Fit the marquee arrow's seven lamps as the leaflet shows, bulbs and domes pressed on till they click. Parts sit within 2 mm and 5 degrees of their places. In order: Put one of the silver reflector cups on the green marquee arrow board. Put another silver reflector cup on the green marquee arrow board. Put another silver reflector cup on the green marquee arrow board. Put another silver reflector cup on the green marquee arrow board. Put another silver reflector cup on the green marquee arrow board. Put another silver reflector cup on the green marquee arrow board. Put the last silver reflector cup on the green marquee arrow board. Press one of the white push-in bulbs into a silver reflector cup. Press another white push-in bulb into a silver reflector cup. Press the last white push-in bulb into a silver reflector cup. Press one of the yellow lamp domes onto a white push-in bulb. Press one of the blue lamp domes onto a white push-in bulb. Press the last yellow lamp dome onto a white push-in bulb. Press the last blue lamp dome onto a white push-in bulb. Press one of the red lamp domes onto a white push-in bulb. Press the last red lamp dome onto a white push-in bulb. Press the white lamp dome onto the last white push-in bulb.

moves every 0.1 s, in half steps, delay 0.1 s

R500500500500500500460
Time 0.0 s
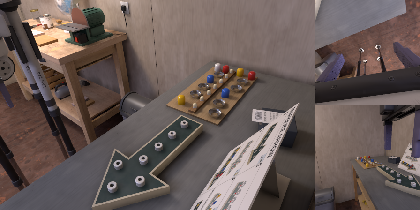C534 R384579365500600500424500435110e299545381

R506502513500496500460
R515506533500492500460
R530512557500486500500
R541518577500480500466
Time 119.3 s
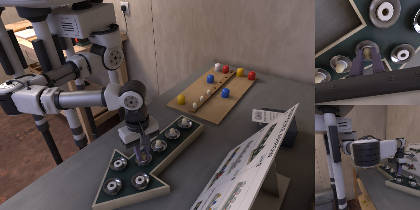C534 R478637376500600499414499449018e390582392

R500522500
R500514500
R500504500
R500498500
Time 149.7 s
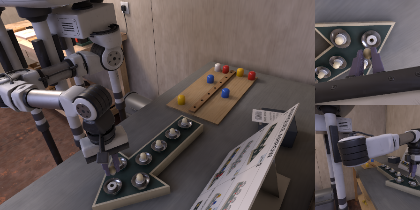C534 R458627353499600501410500456017e381580399

R499502496500502500500
hold
hold
R500514500
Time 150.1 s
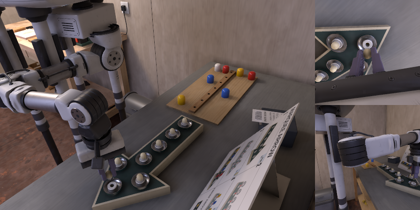C534 R457627352499600501410500457017e381580399

R502528500
R502534500
R500530500
R500524500
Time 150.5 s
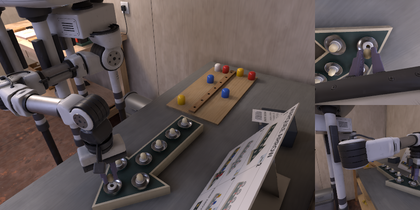C534 R457633352499600501410500457017e381583399

R500518500
R500516500
R500516500
R500518500
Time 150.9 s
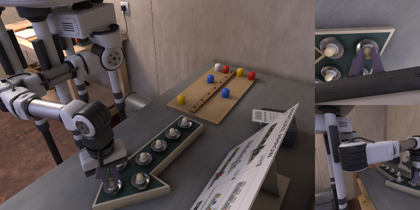C534 R457636352499600501410499457017e381584399

R500518500
R500522500
R502524500
R502524500
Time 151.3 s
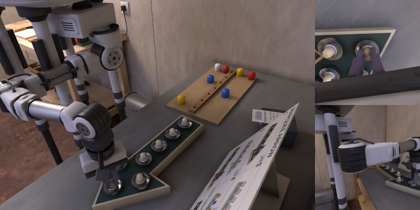C534 R457637352499600500410499457017e381585399

hold
R502516500
R502506500
R502500500
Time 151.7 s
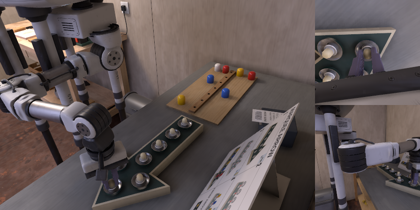C534 R457637352499600500410499457017e381584399

R502496500
R502494500
hold
hold
R502494500500498500530
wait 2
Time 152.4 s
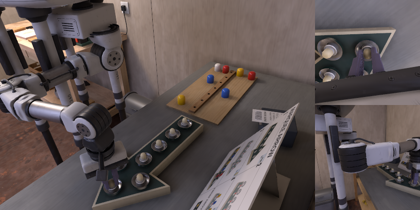C534 R457637352499600500410499456018e381584399

hold
hold
hold
R500490502e500504500
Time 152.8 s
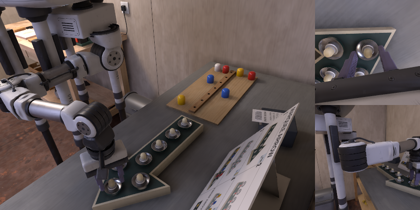C534 R457636352499600500410499456047e381584399

R502470502
R510456514
R522456530
R541464552502498500500
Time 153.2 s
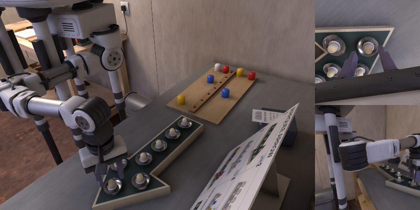C534 R458630354499600500410499456047e382581398

R558476573502496500500
R570486589500494500500
R573494594500494500500
R575498594500494498500
